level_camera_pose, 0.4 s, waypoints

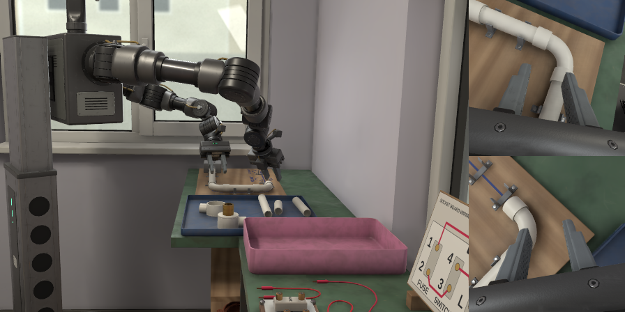R 140 361 1705, 31 80 51, 85 1 -53, 36. L -53 359 1798, 17 66 -73, -97 0 -23, 37. Base. Camera 437, 0 17 99, 100 -2 0
R535590676531580551585501447036 L487590700517566427403500477037 B500500500

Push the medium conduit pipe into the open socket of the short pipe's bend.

R547591657509570570599500487031 L500589718548563439422500438032
